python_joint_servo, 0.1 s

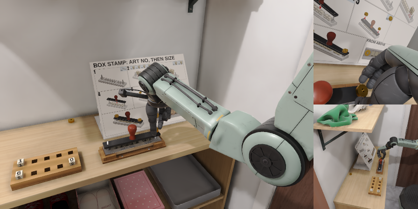R joints -37 7 94 -28 -79 52, 544 244 69, -2 0 -100, 96 -28 -2, 28, tips 19 32 148, 31 80 150, 8 79 150, -14 49 77. Torso joints 757. Camera -139 291 508, 89 -6 -45, -6 -100 3
arm.servo_j([-0.643, 0.131, 1.635, -0.497, -1.386, 0.916])
arm.gripper.move(0.028)
arm.move_thumb(0.019, 0.032, 0.148)
arm.move_index(0.031, 0.080, 0.150)
arm.move_middle(0.008, 0.079, 0.150)
arm.move_ring(-0.014, 0.049, 0.077)
torso.move(0.757)

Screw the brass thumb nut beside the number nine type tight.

arm.servo_j([-0.573, 0.083, 1.692, -0.338, -1.247, 0.595])
arm.move_thumb(0.020, 0.032, 0.148)
arm.move_index(0.031, 0.079, 0.150)
arm.move_ring(-0.014, 0.049, 0.079)
